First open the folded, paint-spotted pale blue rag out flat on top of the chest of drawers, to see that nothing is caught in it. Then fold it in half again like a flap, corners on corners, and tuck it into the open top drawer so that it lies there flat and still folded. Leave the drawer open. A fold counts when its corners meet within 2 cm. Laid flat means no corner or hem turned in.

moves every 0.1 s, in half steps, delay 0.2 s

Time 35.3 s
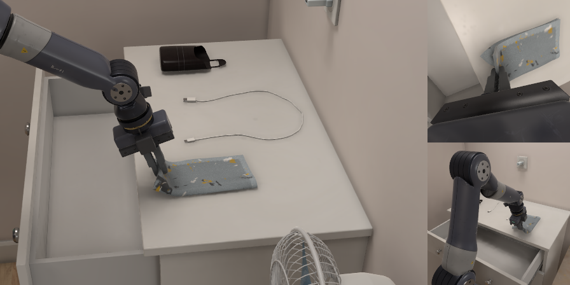C537 R473735540531595505594469515005e388628526

hold
hold
R485474496499500494500
R469446494501502488500
R454422495501504488500
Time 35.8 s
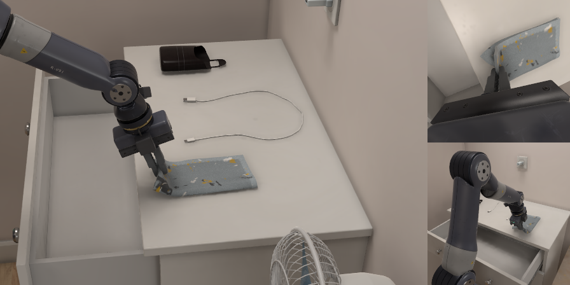C537 R472733539532595505593468515005e386627525

R445408496500508493500
R441402498500512497500
R440406497502518501500
R437416497501536506500
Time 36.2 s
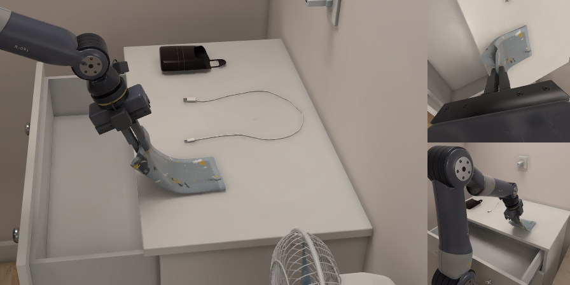C537 R461714539538593503592462510005e365621522

R436430499501554508500
R438452499503562510500
R441474498503566510500
R453496499504566508500
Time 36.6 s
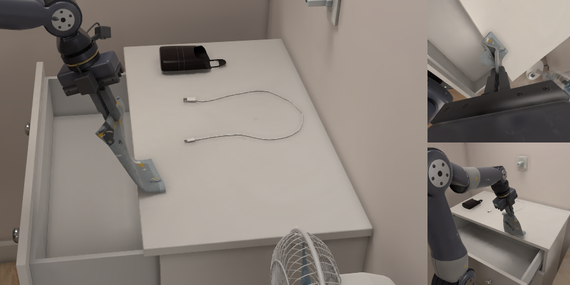C537 R447699539533594492591467477005e350620519

R463510499504564505500
R468522499505564504500
R470528497505566504500
R473534500505564504500
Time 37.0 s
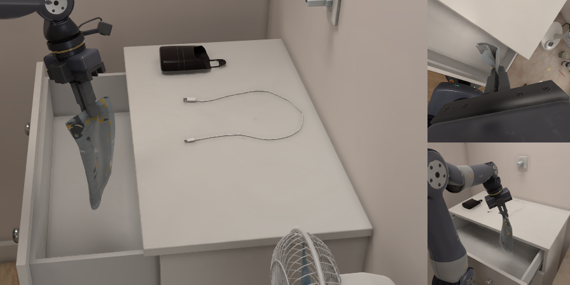C537 R438700539522596481571471436005e350620519

R477544500503562502500
R483574500503560502500
R489602502502554501500
R493606520494542498500
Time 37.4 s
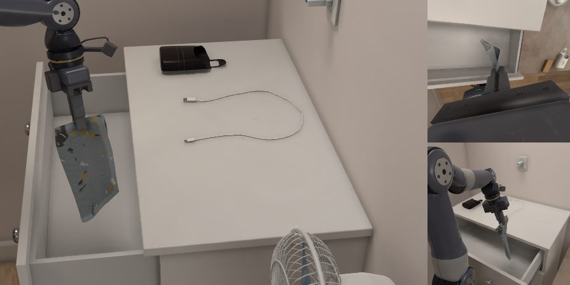C537 R433711539509597476535474410005e357620522

R495594544488530496500
R491578566484516495500
R488564579481506496500
R489556584481502496500
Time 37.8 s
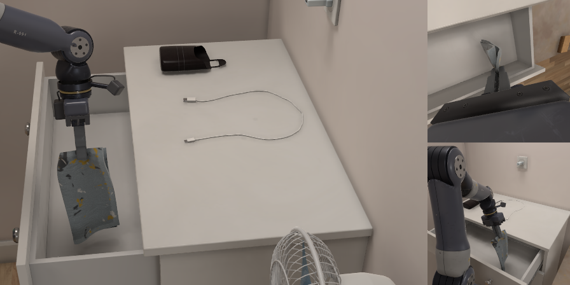C537 R431732547505594466513465407005e373623533

R489556584482500497500
R489558582484500498500
R488560579484500498500
R489560574485500496500
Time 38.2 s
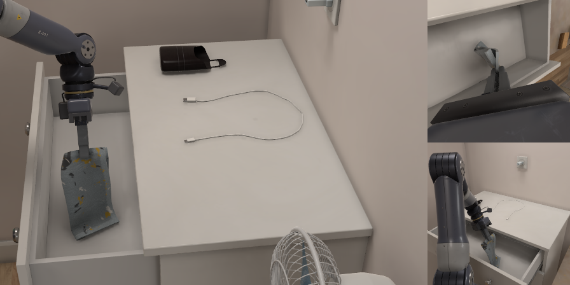C537 R429745566506588452512452413005e384632552

R490562570487500498500
R491566566490500500500
R490568563493500500500
R491568558496500499500
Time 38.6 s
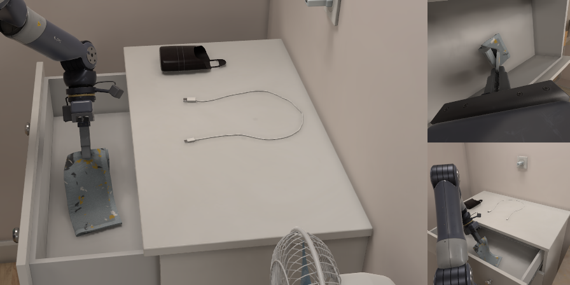C537 R427759582508582443511443419005e390646571

R492566554
R493554542
R495538529
R498518513
